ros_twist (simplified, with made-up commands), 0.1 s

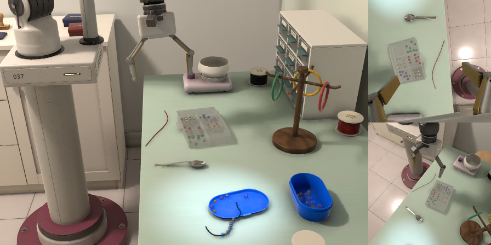R 376 420 164, 23 7 -97, 9 -99 -5, 144. Camera 1561 403 680, -87 5 -49, 7 100 -2

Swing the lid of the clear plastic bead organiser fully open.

twist: {linear: {x: -0.045, y: 0.160, z: -0.135}, angular: {x: 0.06, y: -0.01, z: 0.09}}
gripper: {position: 0.144}
